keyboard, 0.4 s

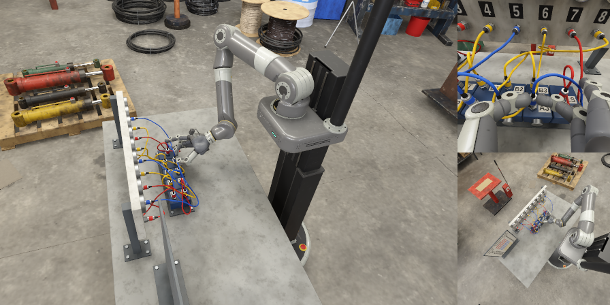R -169 1050 1045, -83 48 -28, -32 0 95, 7, tips 0 -17 159, 30 95 176, 0 14 162, -30 95 177. Base. Camera 1989, 5 69 72, 100 -8 0

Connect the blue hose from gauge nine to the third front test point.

> d1 f5 w1 x7
